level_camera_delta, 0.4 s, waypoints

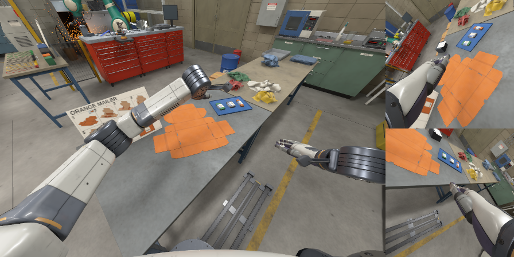R 378 458 260, 1 100 2, 5 -2 100, 28, tips 55 104 74, 26 141 101, 5 153 102, -17 145 97, -40 123 85. L 38 367 490, 1 100 3, -9 3 -100, 28, tips 56 -104 74, 26 -141 101, 4 -154 102, -18 -145 97, -39 -121 88. Base. Head -2 45. Camera 1459, 0 70 71, 100 0 0

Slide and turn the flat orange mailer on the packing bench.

R403562611506517498501t500500500i500503496m500500499r500500500 L444589502505523498499t500500500i500497496m500500500r500500500l500498497 B500500500
